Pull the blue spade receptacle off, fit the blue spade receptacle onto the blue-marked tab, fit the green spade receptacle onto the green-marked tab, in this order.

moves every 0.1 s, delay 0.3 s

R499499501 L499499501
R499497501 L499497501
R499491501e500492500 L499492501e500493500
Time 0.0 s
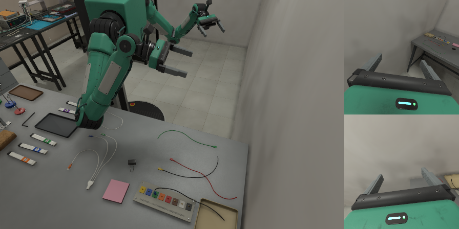C546 R513593395595523481479510403110e408655391 L561619527537531413407509464110e502668628

R499484501e500485500 L499485501e499485500
R498479502e500480500 L499479501e500480500
R498475502e502476497 L499474501e503478499
R499474501e502475496 L499474502e503478499
R500478501e501478498 L499478501e501480500
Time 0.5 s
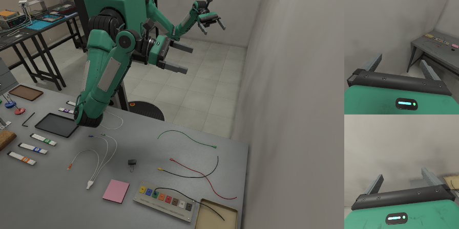C546 R513588395595523481479510403110e408651391 L561615527537531413407509464110e502665628

R499480501e500480500 L499481501e500481500
R499479501e500480500 L499480501e500481500
R499478502e501479499 L499479501e500480500
R499479502e500480500 L499479501e500480500
R499480501e500480501 L499480502e499480500
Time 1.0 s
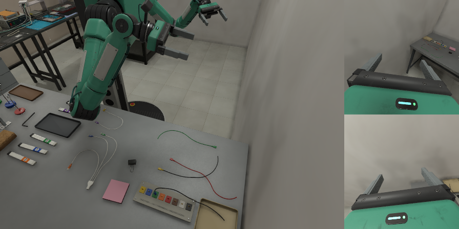C546 R513576395595524481478510403110e408639390 L561602527537531413407509464110e503653628

R499478501e500479500 L499479502e500480500
R499478501e500479499 L499479501e500480500
R499482501e499483502 L499482501e498482500
R499488501e498489505 L499489501e496486500
R498495502 L499495501
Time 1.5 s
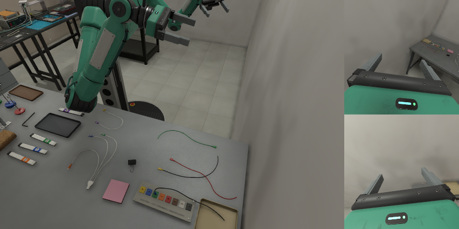C546 R513563395595523481479510403110e408625389 L561590527537531413407509464110e503639628

hold
hold
hold
R499498501
R499499501499500500493
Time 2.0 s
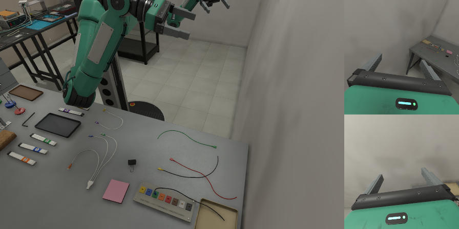C546 R513561395595524481479510403110e407623391 L561587527537532413407509464110e502636628

R498502499499499501500
R496507496498497504494
R495515491496495507500
R493522486494494509493
R492527483493493512500
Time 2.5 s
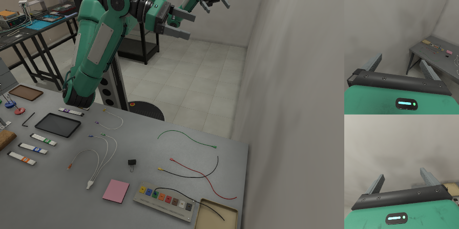C546 R513562395595525482480509403097e407623391 L561587527537531413407509464110e502636628

R491530482492492514494
R491531481492491514500
R491531481492491514493
R491531481491491514500
R491532481491491514494
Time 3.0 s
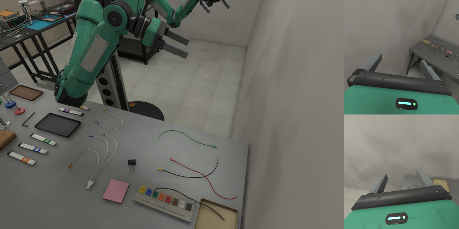C546 R509578384589545492495492400084e397622393 L561587527537531413407509464110e502636628

R490532481492491514500
R490531481492491514493
R491531481492491514500
R491531481492492514494
R491531481491492514500
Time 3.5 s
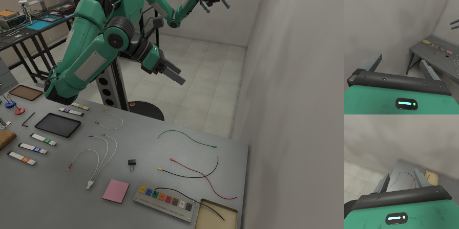C546 R504595374577564498515478404064e392618392 L561587527537531413407509464110e502636628

R491531481491491514493
R491531481492491514500
R491530481492491513493
R491531481491491513500
R491531481491492514494
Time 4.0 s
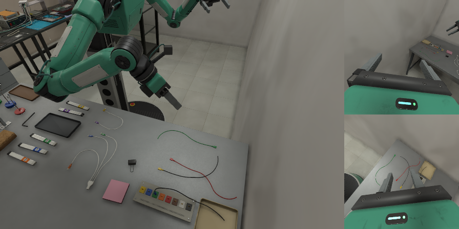C546 R500613363557582498538471412051e389611388 L561587527537531413407509464110e502636628

R491530481491492514500
R491530481491491514493
R490531481492491514500
R491531481492491513494
R492530481491491513500
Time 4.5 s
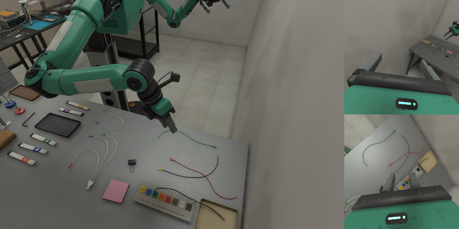C546 R495633350533594491563471428031e389599382 L561587527537531413407509464110e502636628

R491530481491491514493
R491530482492491514500
R491530482492491513500
R490528481492492512500e520489493
R490526481492492512500e516514500
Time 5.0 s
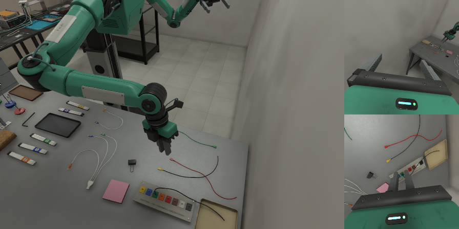C546 R490652339510597479581480445018e396585376 L561587527537531413407509464110e502636628

R491526482492492512500
R492524483493493511500
R493522485494494510500
R494518487495494508500
R496511492496496505500
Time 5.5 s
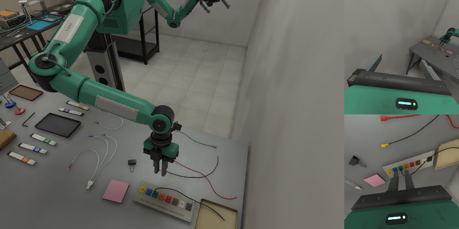C546 R486666329493594467591492459018e404587375 L561587527537532413407509464110e502636628

R497505496497498503500
R498502499
hold
hold
hold
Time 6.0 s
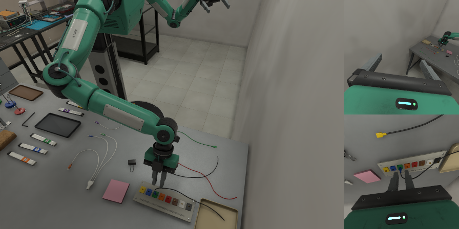C546 R484674323485590459594500466018e409596377 L561587527537531413407509464110e502636629

hold
hold
R498497502
R498496502
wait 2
R499499501
hold
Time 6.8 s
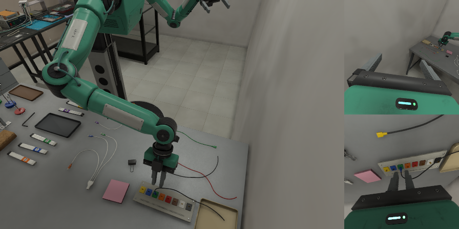C546 R484673323486590459594500466018e408595376 L561587527537531413407509464110e502636629

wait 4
R499500500
R498502499
R497504498
R496507497500500501500
R495509495
R495511494
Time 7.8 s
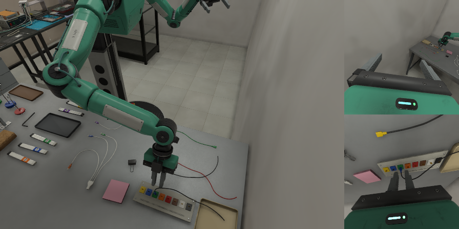C546 R483674322486590459594500466018e408596377 L561587527537531413407509464110e502636629

R496510495500500500500
R497507496
R497504496
R497504497
R498502498
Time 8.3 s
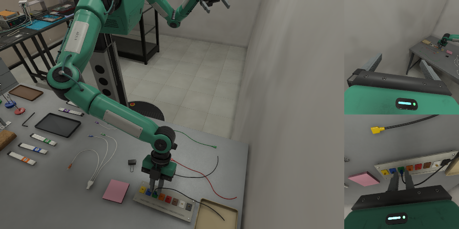C546 R482680319484590460594501466018e410599378 L561587527537531413407509464110e502636629

R498501499
hold
hold
R499498502500500500482
hold
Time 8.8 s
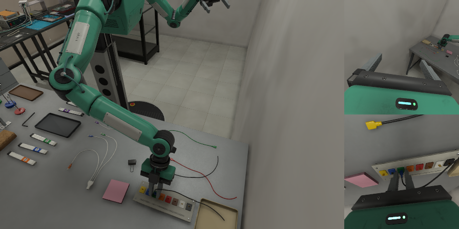C546 R481682317484590460594501466018e410601378 L561587527537531413407509464110e502636629

hold
hold
R499498501
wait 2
R499497501
R499495502
R499493502
R499489502
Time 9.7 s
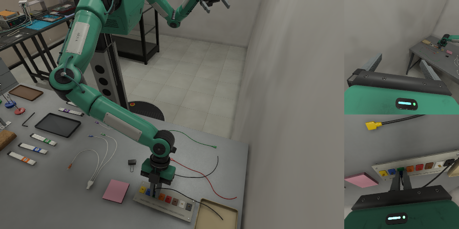C546 R481682317485590460594501466009e410601378 L561587527537531413407509464110e502636629

R499486502
R499483503
R499482503e500498499
R499484503
hold
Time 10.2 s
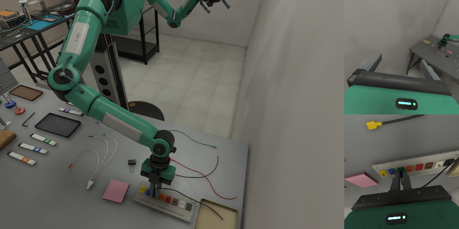C546 R481682317485590460594501466009e410600378 L561587527537532413407509464110e502636629

hold
hold
hold
hold
hold
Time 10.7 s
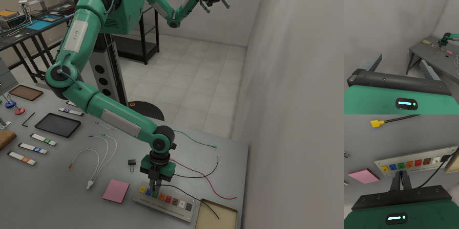C546 R481678318484590460594501466009e409598377 L561587527537532413407509464110e502636629

hold
R500498501
hold
hold
hold
R495499502
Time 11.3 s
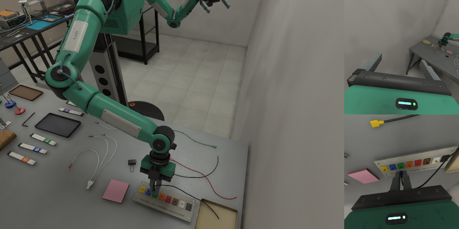C546 R481678318484590460594501466009e409598377 L561587527537531413407509464110e502636629

R491499504
R486499505
R484499505
R489500504
R495501503
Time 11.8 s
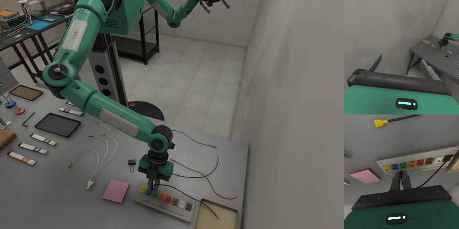C546 R479678319484590460594501466009e408597377 L561587527537531413407509464110e502636629

hold
hold
hold
hold
hold
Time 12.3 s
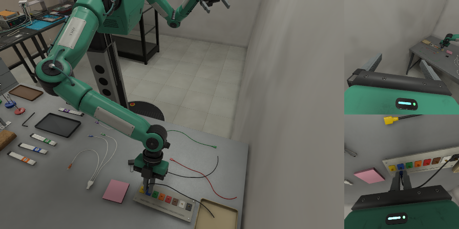C546 R475679320484590460594501466009e404593376 L561587527537531413407509464110e502636629

hold
R499499500
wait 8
R499499501
hold
R499500501
R499501501
R499502501
R499502501
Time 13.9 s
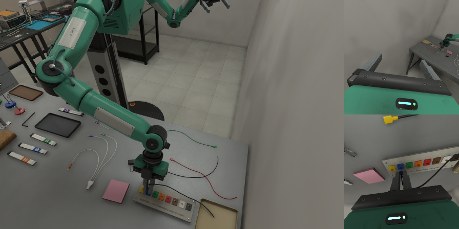C546 R475679319484590460594501466009e404593376 L561587527537531413407509464110e502636629

R499502501
R499502501
R499503501
R499503501
R499503501
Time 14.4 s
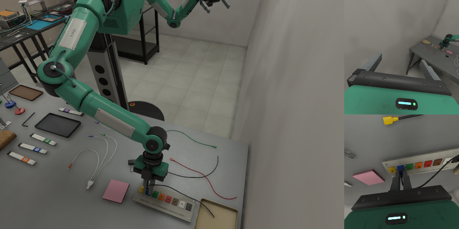C546 R475681319484590460594501466009e405594377 L561587527537531413407509464110e502636629

R498504501
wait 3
R498504501
R498505501
R498507500
R498509500
R498512499
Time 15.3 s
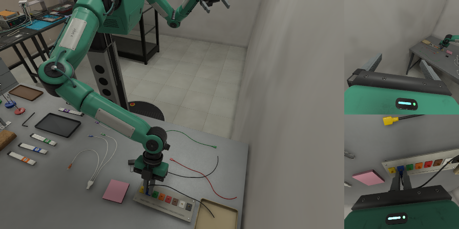C546 R475681319485590459594501466009e405595377 L561587527537531413407509464110e502636628

R498514499
R497516498
R497517498
R497514498
R497515498
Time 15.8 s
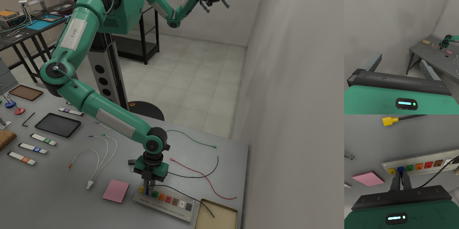C546 R475683319484590459594501466009e406597377 L561587528537531413407509464110e502636628

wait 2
R497513498
R497510499
R498506500
R498501501
R498499501
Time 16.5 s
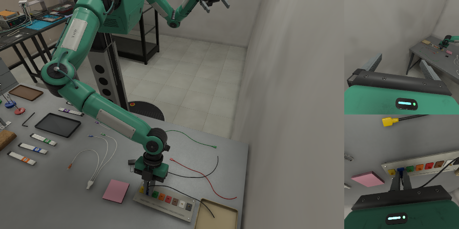C546 R475683319484590459594501466009e406597377 L561587528537531413407509464110e502636628

R498497501
R499496501
hold
hold
R499496501500500501510
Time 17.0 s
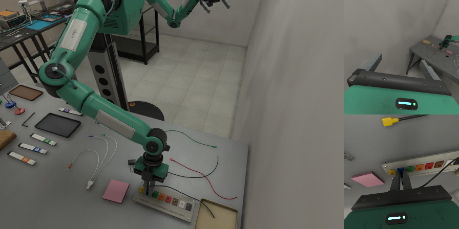C546 R475683319485590460594501466009e405595377 L561587527537532413407509464110e502636628

R499496501500500501509
hold
hold
hold
hold
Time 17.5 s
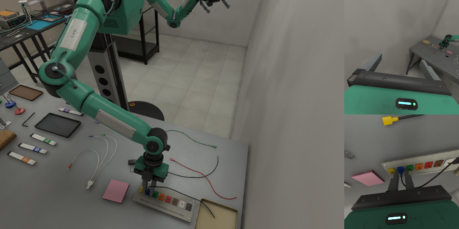C546 R475682319484590460594502466018e405595377 L561587527537531413407509464110e502636629

R499499502
hold
hold
R500497503500501499500
R501494506500501498500
R503490511501502497500
